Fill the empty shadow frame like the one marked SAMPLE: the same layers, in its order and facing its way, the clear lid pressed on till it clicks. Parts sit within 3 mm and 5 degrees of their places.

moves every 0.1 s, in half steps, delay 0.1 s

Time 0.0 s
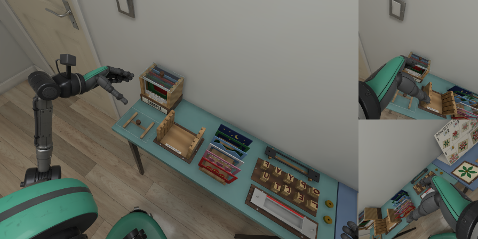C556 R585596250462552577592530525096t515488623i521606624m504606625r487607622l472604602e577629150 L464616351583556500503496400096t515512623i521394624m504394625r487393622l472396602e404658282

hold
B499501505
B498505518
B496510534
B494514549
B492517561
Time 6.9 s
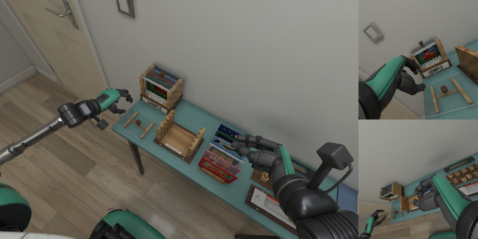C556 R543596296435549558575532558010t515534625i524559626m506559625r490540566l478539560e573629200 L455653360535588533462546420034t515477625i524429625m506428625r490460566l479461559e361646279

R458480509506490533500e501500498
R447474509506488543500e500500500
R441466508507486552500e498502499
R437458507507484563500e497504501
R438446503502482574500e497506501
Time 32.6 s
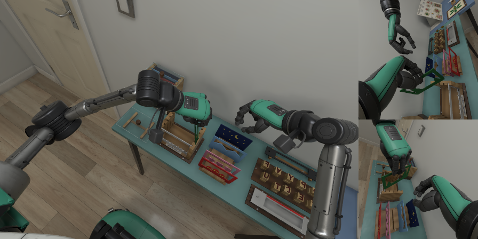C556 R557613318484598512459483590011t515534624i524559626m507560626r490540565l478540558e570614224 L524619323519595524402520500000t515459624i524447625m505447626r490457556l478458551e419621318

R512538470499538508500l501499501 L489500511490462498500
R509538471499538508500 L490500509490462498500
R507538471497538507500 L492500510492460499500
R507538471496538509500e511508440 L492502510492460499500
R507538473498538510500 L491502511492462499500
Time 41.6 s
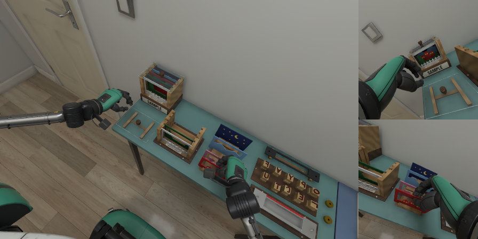C556 R550658301482595525552488585003t515537624i524555626m507555626r490540566l479539559e572632188 L457654360534588533462545419010t515466624i524441625m506441625r490460566l479461560e352609293

R501488498t500504500i500496500e504490501
R501466498t500503499i499499500m500498499e507484505
R500442500t501510496i498497498m500496497r500501498l500500498e508482512
R499422502t502517493i498494497m500493496r500500497
R497422501t502517493i498492496l501500497
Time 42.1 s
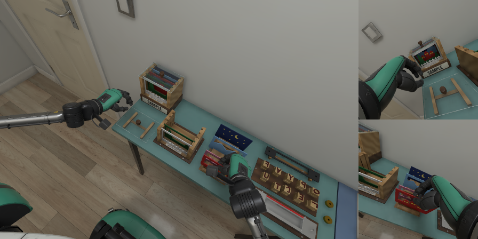C556 R550650301482595525552488585000t515539624i523553625m506552625r490540565l479539558e573629189 L457654360534588533462545419010t515466624i524441625m506441625r490460566l479461560e352609293

R498436499t501517493i498491496m499492496r500500497
R500460500t501516494r500500497l501501497
R500480500r500500497
R500494500r500500497l500500498
Rr500500497l500500498
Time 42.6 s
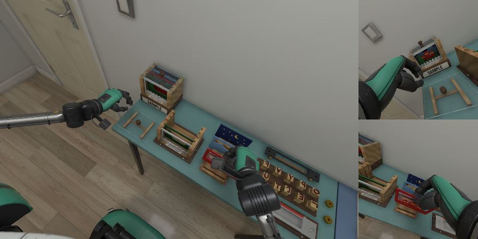C556 R550638301482595525552488585000t515540624i523553625m506552625r490540561l479540554e574626193 L457654360534588533462545419010t515466624i524441625m506441625r490460566l479461560e352609293

hold
R500484500
R500458500r499501498l500501498
R487438512
R466436536
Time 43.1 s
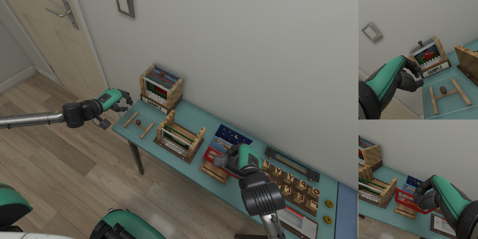C556 R550632301482595525552488585000t515540624i523553625m506552625r490540557l479540552e575626194 L457653360534588533462545419010t515466624i524441625m506441625r490460566l479461560e352609293

R445452557499498502500r500502499l500501499
R430478573
R423496579499498502500
R422500581499498502500e462494595
R424500577501496503500
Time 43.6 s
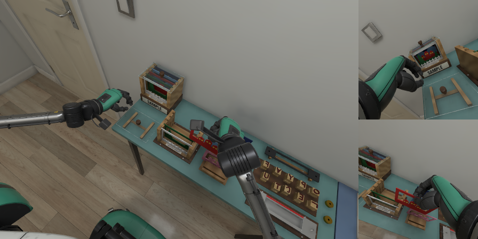C556 R534625318480595524551489586000t515540624i523553625m506552625r490542556l478542551e569625219 L457654360534588533462545419010t515466624i524441625m506441625r490460566l479461560e352609293

R426500576
R433504570502498501500
R445508557
R459514542
R474518526502500501500
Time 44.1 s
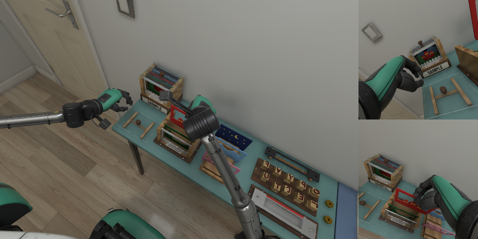C556 R517626336479595523549490587000t515540624i523553625m506552625r490542556l478542551e558623239 L457654360534588533462545419010t515466624i524441625m506441625r490460566l479461560e352609293

R488518514
R496514505
R500508500
hold
hold
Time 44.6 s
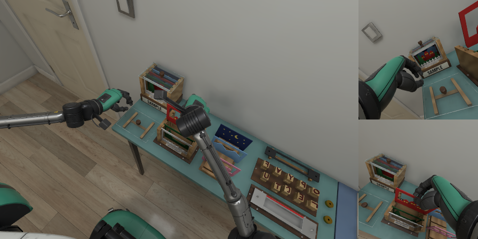C556 R514629338479595524549489587000t515540624i523553625m506552625r490542556l478542551e555624241 L457654360534588533462545419010t515466624i524441625m506441625r490460566l479461560e352609293

hold
R502502501
R504506500499498502500
R506508500
R504508500
R502510501
R500512500
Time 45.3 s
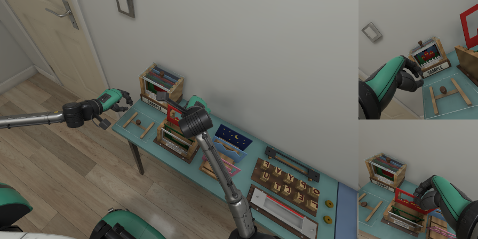C556 R515631339478595523548490587000t515540624i523553625m506552625r490542556l478542551e555625240 L457654360534588533462545419010t515466624i524441625m506441625r490460566l479461560e352609293

R500510500
hold
hold
hold
R498520499
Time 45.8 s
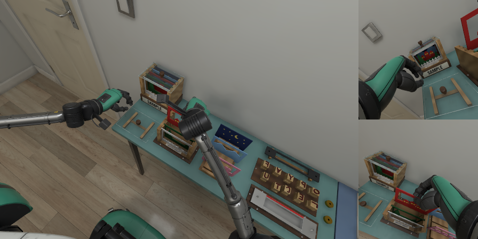C556 R515633339478595523548490587000t515540624i523553625m506552625r490542556l478542551e555626240 L457654360534588533462545419010t515466624i524441625m506441625r490460566l479461560e352609293

R498544499e505516487
R501566498e506524481
R501576498
R501572498
R499562497
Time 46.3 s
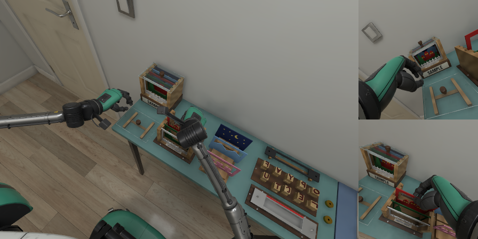C556 R515647338478595523548490587000t515540624i523553625m506552625r490542556l478542551e556631236 L457653360534588533462545419010t515466624i524441625m506441625r490460566l479461560e352609293

R500546500t500516494i499492497m500493497r500501500
R500532500
R500518500
R501510498
hold
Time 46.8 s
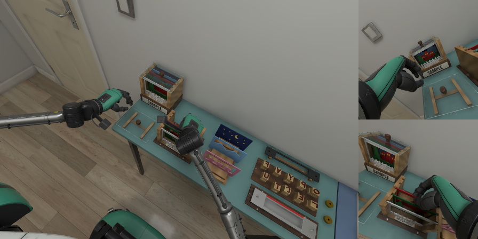C556 R515657339478595523548490587000t515540624i524553625m507552625r490543556l478542551e555636234 L457654360534588533462545419010t515466624i524441625m506441625r490460566l479461560e352609293

R500502500
R500500500
hold
Rt500512495i499494497m499494497
R502500501t500504499i500498499m499498499
R501500503t500499500i500501500m500501500
R503500503t500499500i500501500
R503496503t500499500i500502500m501502500
